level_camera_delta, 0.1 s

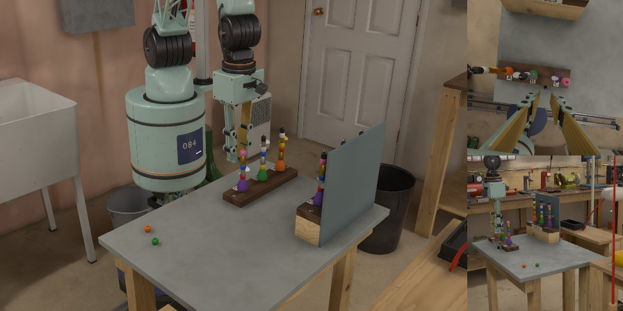R 15 569 1215, 0 100 0, -69 0 -73, 30. Camera 682, 0 43 90, 100 -1 0

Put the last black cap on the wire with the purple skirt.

R498532500500500500500
